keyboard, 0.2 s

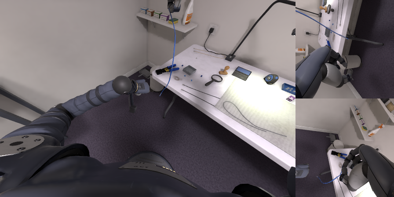R 69 88 361, 0 100 0, -7 0 100, 0, tips 18 38 106, 19 52 109, 7 44 67, -10 41 61, -21 40 55. L -43 469 375, -24 87 44, -94 -8 -34, 11, tips 15 -28 125, 16 -65 125, 6 -44 74, -10 -40 66, -21 -39 60. Base. Head 12 54. Camera 1317, 0 81 58, 100 0 0

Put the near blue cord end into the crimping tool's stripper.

L> d25 r3 s11 i7 e4 j2
